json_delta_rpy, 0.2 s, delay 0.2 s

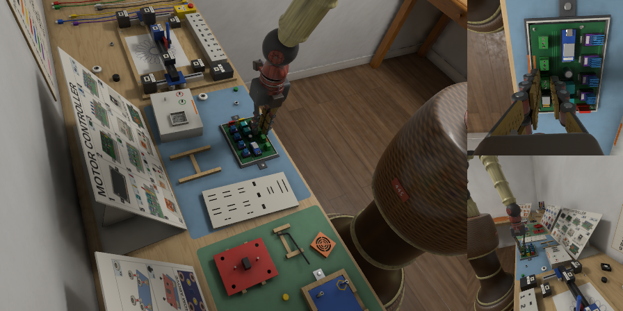R 473 -303 40, 0 0 -100, 99 13 0, 15. Base. Camera 788 252 755, -24 -54 -81, -96 28 10

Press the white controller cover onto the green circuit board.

{"arm": {"position": {"x": 0.2, "y": -0.3, "z": 4.8}, "grip": 0.20}}
